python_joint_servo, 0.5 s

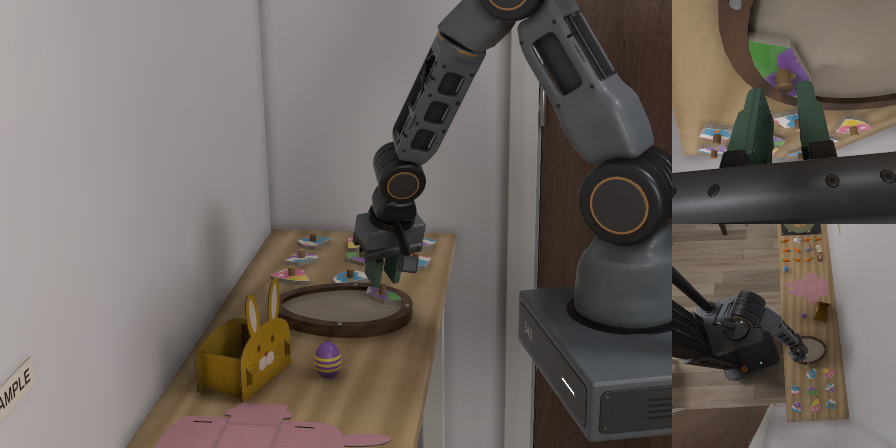R joints 40 24 128 -42 15 74, 346 -279 55, 10 -31 -95, 96 28 1, 22. Torso joints 481. Base. Camera 617 1336 690, -12 -94 -32, -99 13 -3
arm.servo_j([0.691, 0.426, 2.241, -0.733, 0.264, 1.286])
arm.gripper.move(0.022)
torso.move(0.481)
base.move(0.000, 0.000, 0.000)

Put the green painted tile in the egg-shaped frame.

arm.servo_j([0.840, 0.390, 2.142, -0.197, 0.288, 0.364])
arm.gripper.move(0.030)
